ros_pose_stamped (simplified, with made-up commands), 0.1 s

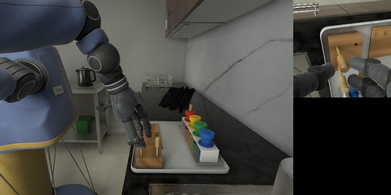R 554 -412 974, 37 15 -92, 20 95 24, 20, tips 0 -22 177, 15 21 178, -15 20 178. Base. Camera 525 -839 1219, 9 96 -26, 100 -9 1
pose: {position: {x: 0.5541, y: -0.4121, z: 0.9738}, orientation: {x: 0.121, y: 0.972, z: 0.101, w: 0.176}}
gripper: {position: 0.0201}
thumb: {thumb_x: 0.0000, thumb_y: -0.0224, thumb_z: 0.1767}
index: {index_x: 0.0152, index_y: 0.0205, index_z: 0.1783}
middle: {middle_x: -0.0152, middle_y: 0.0199, middle_z: 0.1777}
base: {forward: 0.0000, left: 0.0000, turn_left: 0.000}

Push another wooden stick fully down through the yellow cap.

pose: {position: {x: 0.5532, y: -0.4117, z: 0.9697}, orientation: {x: 0.121, y: 0.972, z: 0.102, w: 0.176}}
gripper: {position: 0.0206}
thumb: {thumb_x: 0.0000, thumb_y: -0.0229, thumb_z: 0.1767}
index: {index_x: 0.0152, index_y: 0.0203, index_z: 0.1783}
middle: {middle_x: -0.0152, middle_y: 0.0194, middle_z: 0.1776}
base: {forward: 0.0001, left: 0.0000, turn_left: 0.000}
